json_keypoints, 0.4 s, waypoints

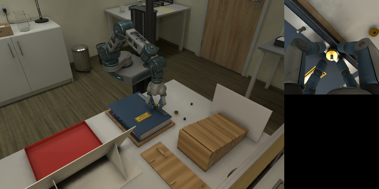R 231 511 840, 0 0 -100, 10 100 0, 40, tips 0 -29 157, 30 0 157, 0 30 157, -29 0 157. Base. Camera 929 1134 1597, -55 -59 -59, -72 69 -1
{"arm": {"points": [231.1, 510.3, 960.0, 228.0, 480.6, 840.0, 233.9, 540.4, 840.1], "thumb": [0.0, -29.4, 157.4], "index": [29.6, 0.0, 157.3], "middle": [0.0, 29.6, 157.2], "ring": [-29.0, 0.0, 157.2]}, "base": [0.0, 0.0, 0.000]}

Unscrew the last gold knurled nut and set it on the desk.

{"arm": {"points": [230.6, 510.4, 955.9, 227.5, 480.9, 835.8, 233.4, 540.6, 836.0], "thumb": [0.0, -29.5, 157.8], "index": [30.1, 0.0, 157.4], "middle": [0.0, 30.0, 157.3], "ring": [-29.0, 0.0, 157.0]}, "base": [0.1, 0.0, 0.000]}
